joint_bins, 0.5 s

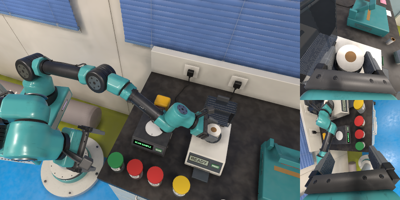R joints -7 6 101 -4 42 -164, 580 -297 365, 51 32 -80, -10 -90 -42, 94. L joints -18 79 39 -89 22 -102, 994 -50 120, 89 -5 -46, -5 -100 0, 73. Camera 790 -511 932, -10 59 -80, 99 14 -2

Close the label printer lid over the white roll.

128 128 128 128 128 128 255 129 86 203 51 133 211 210
